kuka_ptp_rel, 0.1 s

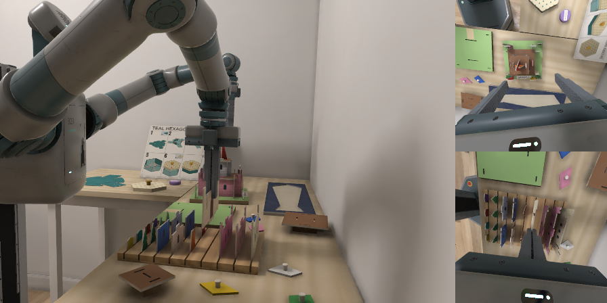R joints 128 32 -122 121 -66 67 2, 493 -147 144, 0 0 -100, 96 -28 0, 2. L joints 129 54 -113 85 111 -102 28, 599 442 289, 0 0 -100, 0 100 0, 128. Torso joints 589. Base. Camera 429 -990 340, 12 99 -11, 99 -11 3

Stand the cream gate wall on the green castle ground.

R: PTP_REL {A1 0.84, A2 -2.04, A3 1.47, A4 -0.85, A5 1.98, A6 0.43, A7 1.00}
R: GRIP(0.0)
